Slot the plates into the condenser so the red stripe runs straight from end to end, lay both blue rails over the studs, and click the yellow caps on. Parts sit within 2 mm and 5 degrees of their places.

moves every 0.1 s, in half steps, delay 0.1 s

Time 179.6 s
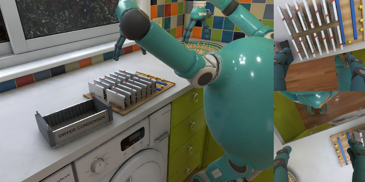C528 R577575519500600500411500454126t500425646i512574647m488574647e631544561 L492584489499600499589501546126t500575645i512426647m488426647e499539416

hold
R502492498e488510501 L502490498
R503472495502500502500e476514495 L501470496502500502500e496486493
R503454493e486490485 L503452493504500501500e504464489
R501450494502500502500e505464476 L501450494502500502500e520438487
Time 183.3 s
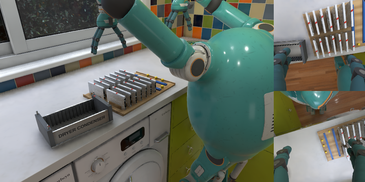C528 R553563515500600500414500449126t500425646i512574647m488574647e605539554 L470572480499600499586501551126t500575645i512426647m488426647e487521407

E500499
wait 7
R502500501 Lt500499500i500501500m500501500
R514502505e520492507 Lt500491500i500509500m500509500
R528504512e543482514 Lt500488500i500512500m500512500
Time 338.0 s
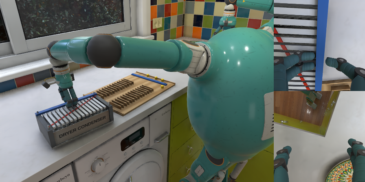C528 R633593564500600500411500545126t500425646i512574647m488574647e702549542 L426622440500600501438499579022t500521629i512482629m488482629e477551387

L500462502
L503444503498500500500i500501500m500501500
L514446515498506500500i500502500m500502500
L531468536498514500500
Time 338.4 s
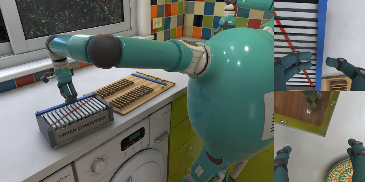C528 R633592564500600500411500545126t500425646i512574647m488574647e702549542 L426614440500600501438499579027t500521629i512477631m488477631e477551387

L550488556498522500500
L562498571500528500500i500501500
L568500576500532498500
L571500580500532498500
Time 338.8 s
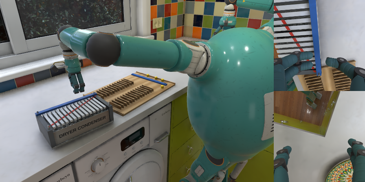C528 R633593564500600500411500545126t500425646i512574647m488574647e702549542 L436610451499600500451500587025t500521629i512479631m488479631e476550389

L573500579500532500500
L572500577502532500500
L570502576501532498500
L570502578500532498500e482484562
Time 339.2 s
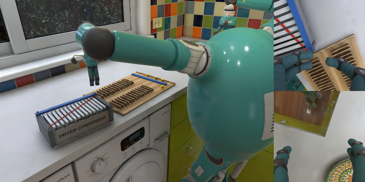C528 R633593564500600500411500545126t500425646i512574647m488574647e702549542 L451610469499600500473500596025t500521629i512479631m488479631e472548398

L571500580500532500500
L571498580502532500500
L570502578500532498500
L570500578500532500500
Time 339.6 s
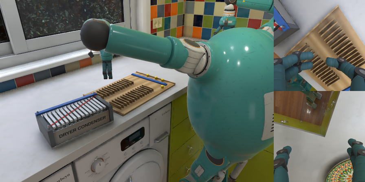C528 R633593564500600500411500545126t500425646i512574647m488574647e702549542 L467610486500600500497500600025t500521629i512480631m488479631e468544412

L570500578502532500500e498480587
L570500578502532500500
L570502578500532500500
L570508578500532498500
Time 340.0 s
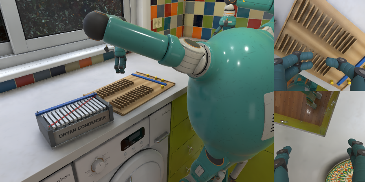C528 R633593564500600500411500545126t500425646i512574647m488574647e702549542 L482610503499600500522500598025t500521629i512480631m488479631e467540431

L568512578501532498500
L568518576502530500500
L570524576500530500500e529502596
L569530574500532500500
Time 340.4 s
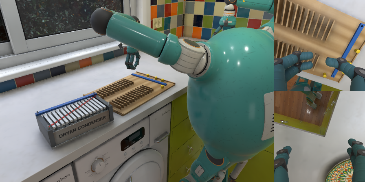C528 R633592564500600500411500545126t500425646i512574647m488574647e702549542 L497613520500600500544500590025t500521629i512480631m488479631e470541452

L562532569502530500500
L554534563502526500500
L543528549502520500500
L530520532502512500500
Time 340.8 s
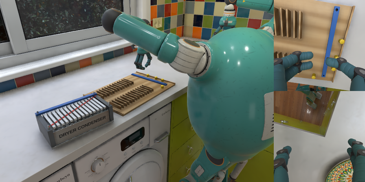C528 R633593564500600500411500545126t500425646i512574647m488574647e702549542 L510619535500600500563500578025t500521629i512480631m488479631e478544471

L516510517500506500500
L506504507
hold
hold
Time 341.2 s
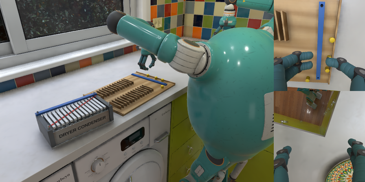C528 R633592564500600500411500545126t500425646i512574647m488574647e702549542 L515622540500600499568500574025t500521629i512480631m488479631e481546477

L500512498
L500524498
L500540500
L500550500502500500500
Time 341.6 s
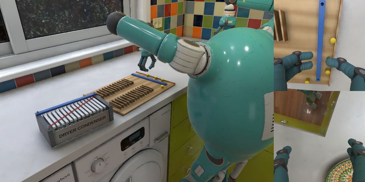C528 R633593564500600500411500545126t500425646i512574647m488574647e702549542 L515625540500600500567500574025t500521629i512480631m488479631e480548477

L500552500
L500544500e502516510
L500536500
L500528500t500497501i500504500m500504500
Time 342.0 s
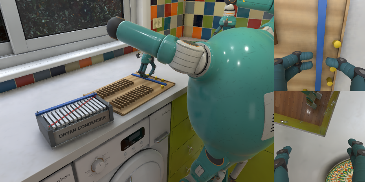C528 R633593564500600500411500545126t500425646i512574647m488574647e702549542 L515635540500600500567500574025t500521629i512480631m488479631e480552479

L500522500t500496501i500505500m500505500
L500514500t500496500i500505500m500505500
L500506500t500496500i500505500m500505500
Li500505500m500505500
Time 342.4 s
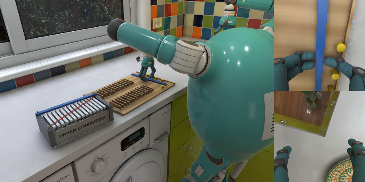C528 R633592564500600500411500545126t500425646i512574647m488574647e702549542 L515640540500600501567500574017t500518630i512484631m488483631e480554480

Lt500497500i500505500m500505500
Lt500501500i500501500m500501500
Lt500497497i500503498m500503498
Lt500492495i500507496m500506496
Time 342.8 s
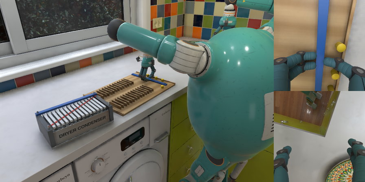C528 R633593564500600500411500545126t500425646i512574647m488574647e702549542 L515640540500600501567500574013t500517629i512487631m488487630e480554480

Lt500488493i500509495m500509495
L500494500t500489494m500508496
L502482500t500489494i500509496m500509496
L500468500i500510496
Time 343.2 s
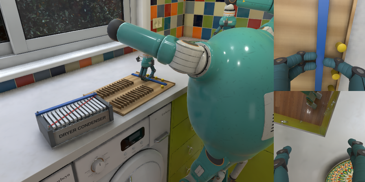C528 R633593564500600500411500545126t500425646i512574647m488574647e702549542 L515639540500600500567500574011t500515628i512487629m488487629e480554480

L500456500
L498432499
L496412493500498500500
L486410475500492500500
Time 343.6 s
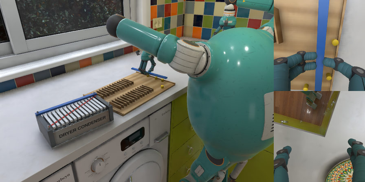C528 R633592564500600500411500545126t500425646i512574647m488574647e702549542 L514627539500600501567499574011t500515628i512488630m488487630e480550478

L475424455498484500500
L462452437498476500500e473466430
L455478424500472500500e468476419
L451494417500470500500e466488411
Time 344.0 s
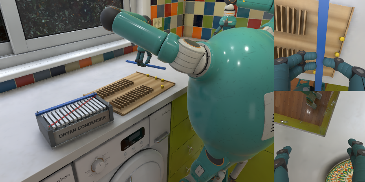C528 R633593564500600500411500545126t500425646i512574647m488574647e702549542 L508613528500600500557500583011t500515628i512488630m488487630e476541466

L453498417500470500500e470496410
L453500417498470500500e474500408
L453502417498470499500e480504408
L454500419498470499500
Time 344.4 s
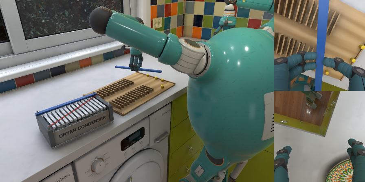C528 R633593564500600500411500545126t500425646i512574647m488574647e702549542 L498613510500600501536500593011t500515628i512488630m488487630e469539446

L453500417500470500500
L453502417500470500500
L451500417498472500500
L451500417498472500500
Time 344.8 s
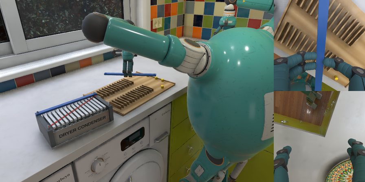C528 R633593564500600500411500545126t500425646i512574647m488574647e702549542 L488613492500600501515499599011t500515628i512488630m488487630e467542424

L453500417498470500500
L454498419498470500500
L452498419500470500500
L452500419500470500500
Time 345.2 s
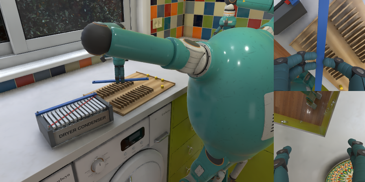C528 R633593564500600500411500545126t500425646i512574647m488574647e702549542 L478613474500600500492500600011t500515628i512488630m488487630e471546403

L453500417498470500500e538528417
L453500417498470500500e540530425
L454500419500472500500
L451498417500470502500
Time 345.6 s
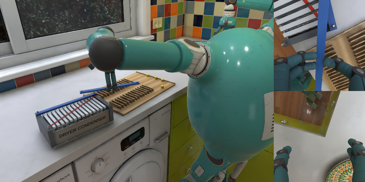C528 R633593564500600500411500545126t500425646i512574647m488574647e702550542 L468613456500600500470500595011t500515629i512488630m488487630e479552385

L453500417498470500500
L453500417498470500500e542520453
L454500419498472500500e540520460
L451502417500474500500e539516464
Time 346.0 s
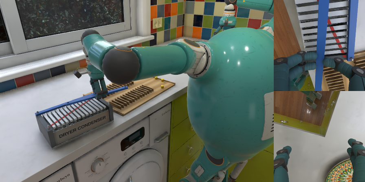C528 R633593564500600500411500545126t500425646i512574647m488574647e702549542 L458613437500600500449500586011t500515629i512488630m488487630e489556372

L451504417500478500500e536510469
L459506425498488500500e527508477
L467508438498496500500
L476508459
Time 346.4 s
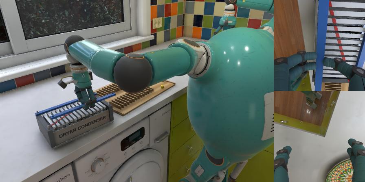C528 R633592564500600500411500545126t500425646i512574647m488574647e702549542 L448614420500600500439500579011t500515629i512488630m488487630e496559365

L484504475
L493502489
hold
L500500500t500489494i500510494m500509496
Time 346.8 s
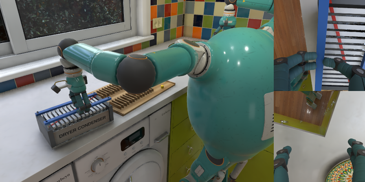C528 R633593564500600500411500545126t500425646i512574647m488574647e702549542 L445615416500600500439500579011t500515629i512488630m488487630e498559364

hold
L500500500500498502500
L500504502
L500510502501498504500
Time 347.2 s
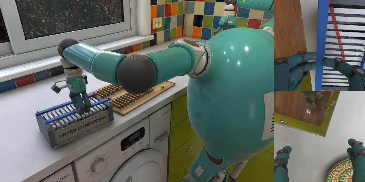C528 R633593564500600500411500545126t500425646i512574647m488574647e702549542 L445615416500600500438499578010t500515629i512488630m488488630e498559364

L500510502
L500508500
L498506500
L499506502
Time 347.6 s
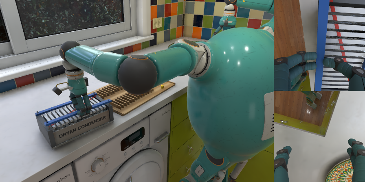C528 R633593564500600500411500545126t500425646i512574647m488574647e702549542 L445617416498600501437498578010t500515629i512488630m488488630e499559363

L500508502
L500508500
L500510500
L500508500
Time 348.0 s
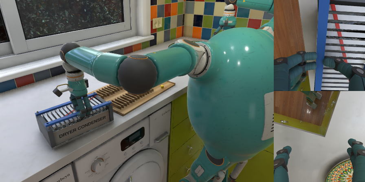C528 R633593564500600500411500545126t500425646i512574647m488574647e702549542 L445619416498600501438498578010t500515629i512488630m488487630e499559363

hold
hold
hold
L500492500
L500482500e498506500
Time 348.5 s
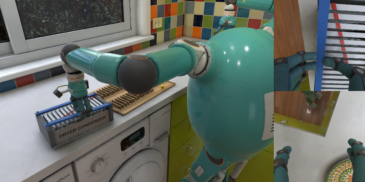C528 R633593564500600500411500545126t500425646i512574647m488574647e702549542 L445620416498600501438498578010t500515629i512488630m488488630e499559363

L500478500
L500480500
L500486500
hold
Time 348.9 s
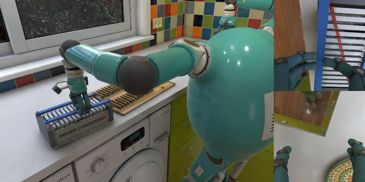C528 R633593564500600500411500545126t500425646i512574647m488574647e702549542 L445616416498600501438498578010t500515629i512488630m488488630e499560363

L500500500
hold
L500502500
L500506500503500495500
L500510500504500493500
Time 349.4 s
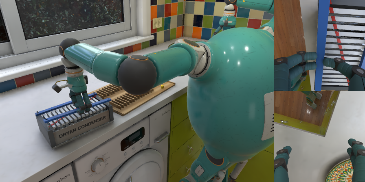C528 R633593564500600500411500545126t500425646i512574647m488574647e702549542 L445615416498600501438498578010t500515629i512488630m488488630e499560363

L500510500503500495500
L500508500501500498500
L500508500
L500508500
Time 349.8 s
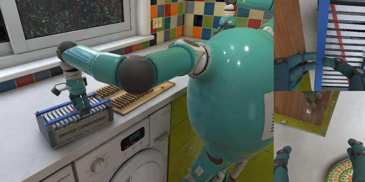C528 R633593564500600500411500545126t500425646i512574647m488574647e702549542 L445617416502600503438499578010t500515629i512488630m488488630e498560364

L500508500
L500508500
L500508500
L500506500
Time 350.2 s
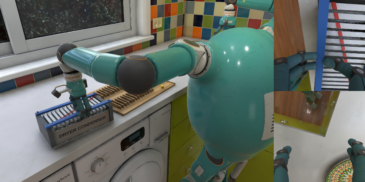C528 R633593564500600500411500545126t500425646i512574647m488574647e702549542 L445619416502600503438499578010t500515629i512488630m488488630e498560364

L500504500
hold
hold
Lt500490495m500510495
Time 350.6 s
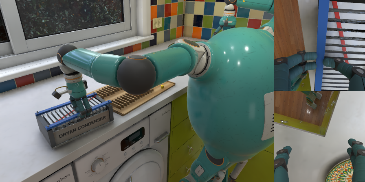C528 R633593564500600500411500545126t500425646i512574647m488574647e702549542 L445620416502600503438499578010t500515629i512488630m488488630e498560364

hold
L500506500
L500512500t500492496i500508496m500507496
L500512500t500497499i500503499m500503499
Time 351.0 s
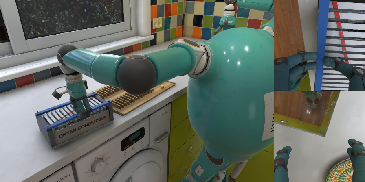C528 R633593564500600500411500545126t500425646i512574647m488574647e702549542 L445620416502600503438499578010t500515629i512488630m488488630e498560364

L500508500t500501500i500499500m500499500
L500506500t500502500i500498500m500498500
Lt500503500i500497500m500497500e498508500
Lt500504500i500496500m500496500
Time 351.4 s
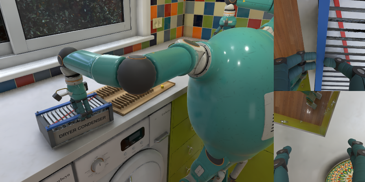C528 R633593564500600500411500545126t500425646i512574647m488574647e702549542 L445622416502600503438499578013t500517629i512486630m488486630e498560364

Lt500506501i500494500m500494500
Lt500506502
Lt500505502m500497500
hold
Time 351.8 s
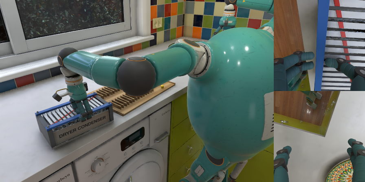C528 R633593564500600500411500545126t500425646i512574647m488574647e702549542 L445622416502600503438499578023t500521628i512481630m488481630e498561364

Lt500503502
Lt500503502
Lt500502503i500500501
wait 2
L500494498
L500480498
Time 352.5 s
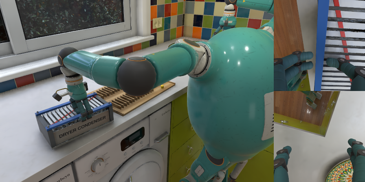C528 R633593564500600500411500545126t500425646i512574647m488574647e702549542 L445622416502600503438498578026t500523629i512480631m488480630e498561364

L500460500496500501500t500499501
L503446505495500503500t500498499
L513454520t500497498
L527472535498500500500e491500506
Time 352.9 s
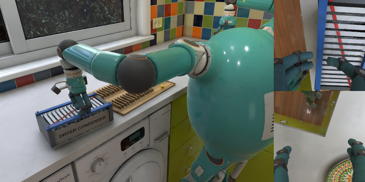C528 R633592564500600500411500545126t500425646i512574647m488574647e702549542 L446614416501600501438500578026t500523631i512480631m488480630e498559364

L542488556498500500500e486502510
L557496573e479496515
L565500581e474490521
L565500583e468488528
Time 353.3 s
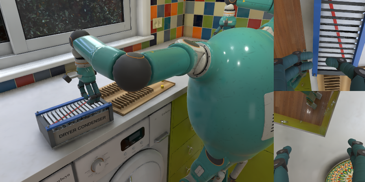C528 R633592564500600500411500545126t500425646i512574647m488574647e702549542 L454610427500600500438500578024t500521629i512480631m488480630e495558366

L565500583e461486536
L565500583e457482543
L565500583e453478552
L565500581e451476563
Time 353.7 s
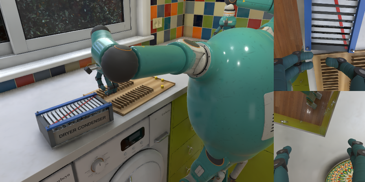C528 R633592564500600500411500545126t500425646i512574647m488574647e702549542 L468610446500600500438500578024t500521629i512480631m488480630e487555374

L567500581
L567500581
L570500578
L574502575
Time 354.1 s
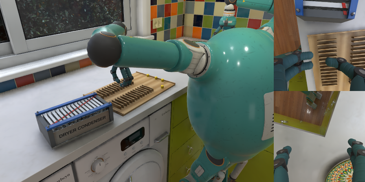C528 R633593564500600500411500545126t500425646i512574647m488574647e702549542 L483610463500600499438500578024t500521629i512480631m488480630e476549390

L577502572e469468602
L578500570
L582500567
L583506564
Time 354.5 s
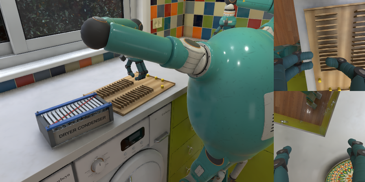C528 R633592564500600501411500545126t500425646i512574647m488574647e702549542 L499610479499600499438500578024t500521629i512480631m488480630e469542413

L581512565e502478619
L577520566e515478622
L574530567
L567536566502500500500
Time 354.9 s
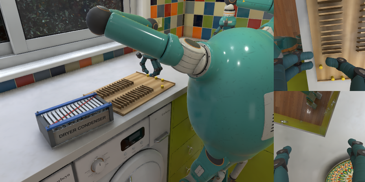C528 R633593564500600500411500545126t500425646i512574647m488574647e702550542 L517613494500600499437501578024t500521629i512480631m488480630e469537440

L558538560
L548534552
L533524535
L522514522
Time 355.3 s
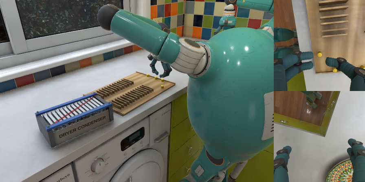C528 R633593564500600500411500545126t500425646i512574647m488574647e702549542 L529620507500600499437500578024t500521629i512480631m488480630e475539463

L509506510
hold
hold
L500500498
